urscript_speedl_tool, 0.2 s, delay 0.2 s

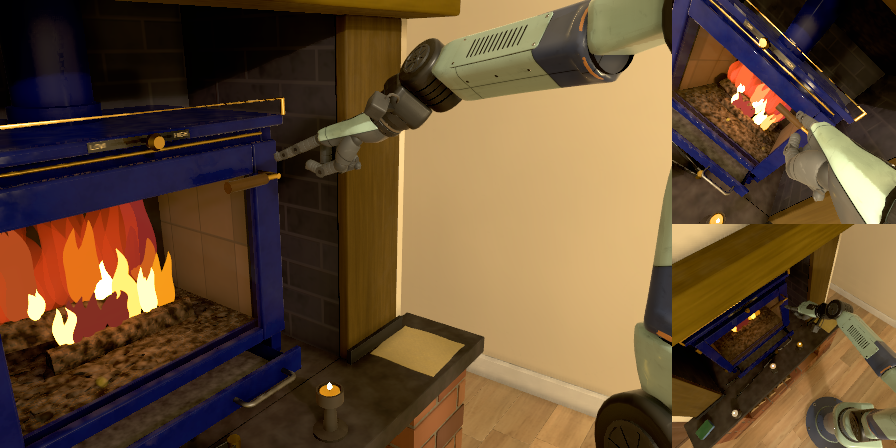R -12 206 835, -21 97 14, -83 -25 50, 0, tips 26 84 87, 27 145 95, 5 38 65, -9 31 65, -17 27 77. Camera 1332, 0 30 95, 100 1 0

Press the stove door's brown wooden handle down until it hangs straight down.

speedl(in_tool([0.014, 0.104, 0.066, -0.04, -0.02, 0.08]), a=5)
rq_move(255)
set_thumb([0.000, 0.000, 0.000])
set_index([0.000, 0.000, 0.000])
set_middle([0.000, 0.000, 0.000])
set_ring([-0.003, 0.016, -0.013])
set_little([-0.001, 0.003, -0.023])
